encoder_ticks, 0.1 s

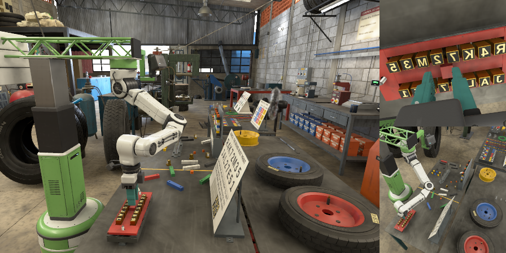R joints 22 63 86 87 -63 -92 -109, 492 -464 90, 0 0 -100, 1 -100 0, 28. Torso joints 503. Base. Camera 749 -1231 588, -5 97 -25, 100 5 1
2301,2766,3028,3042,1334,998,811,28,503,0,0,2048

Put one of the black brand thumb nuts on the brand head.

2241,2766,3037,3130,1329,966,788,38,503,0,0,2048
